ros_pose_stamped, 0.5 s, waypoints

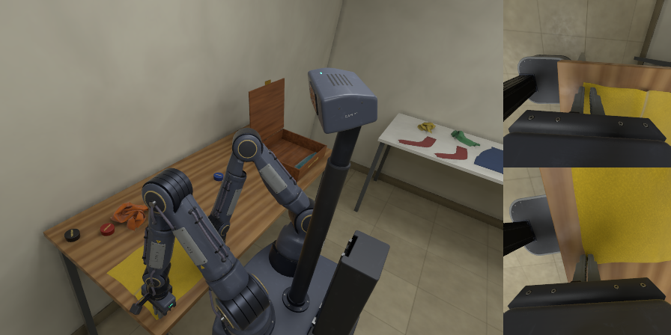R 324 -21 14, 5 -1 -100, 100 -5 5, 3. L 340 243 14, 4 0 -100, 100 -5 4, 10. Base. Camera -144 619 1006, 40 -73 -55, -84 -54 11
right_pose: {position: {x: 0.3244, y: -0.0213, z: 0.0136}, orientation: {x: 0.725, y: 0.688, z: 0.018, w: 0.021}}
right_gripper: {position: 0.0027}
left_pose: {position: {x: 0.3400, y: 0.2432, z: 0.0138}, orientation: {x: 0.724, y: 0.689, z: 0.016, w: 0.015}}
left_gripper: {position: 0.0098}
base: {forward: 0.0000, left: 0.0000, turn_left: 0.000}

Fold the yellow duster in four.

right_pose: {position: {x: 0.3284, y: -0.0222, z: 0.0120}, orientation: {x: 0.726, y: 0.688, z: 0.017, w: 0.017}}
right_gripper: {position: 0.0000}
left_pose: {position: {x: 0.3440, y: 0.2431, z: 0.0119}, orientation: {x: 0.724, y: 0.690, z: 0.018, w: 0.018}}
left_gripper: {position: 0.0008}
base: {forward: 0.0000, left: 0.0004, turn_left: 0.000}
